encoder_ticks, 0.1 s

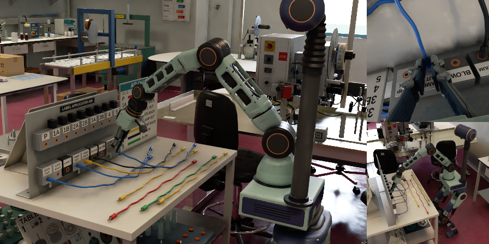R joints -11 36 -17 91 22 26 -17, 698 -17 81, 48 -1 -88, 2 100 -1, 13. Torso joints 317. Base. Camera -332 1477 678, 42 -87 -26, -90 -44 3
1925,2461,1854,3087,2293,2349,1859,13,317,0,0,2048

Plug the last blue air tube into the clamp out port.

1935,2472,1864,3073,2301,2327,1851,0,317,0,0,2048
